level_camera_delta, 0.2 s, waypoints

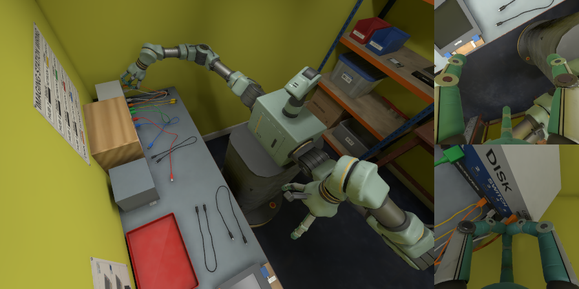R -431 764 893, -62 77 -13, -67 -43 61, 1, tips 0 -9 132, 6 3 130, -8 6 133. L 315 588 174, 0 100 0, -50 0 87, 142, tips 0 82 147, 71 -41 147, -71 -41 147. Base. Camera 1714, 7 82 56, 100 -9 0

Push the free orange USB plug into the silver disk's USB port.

R498500500500500500499t500503498i499499500m504497497 B500500500
